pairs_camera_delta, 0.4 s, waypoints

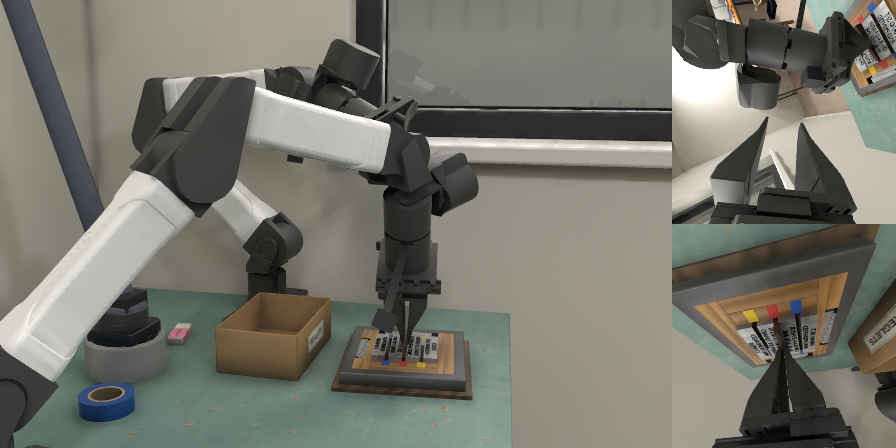R 90 144 950, 6 78 62, -99 -3 14, 3. L 86 -68 989, 68 51 -53, 1 71 71, 40. Camera 379, 0 -98 -21

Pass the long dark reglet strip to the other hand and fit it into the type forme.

R: position x=+0 y=-1 z=+3 rotation rx=-0.2 ry=+0.3 rz=-0.6 grip=-3 | L: position x=+0 y=+0 z=+0 rotation rx=+0.0 ry=+0.0 rz=-0.1
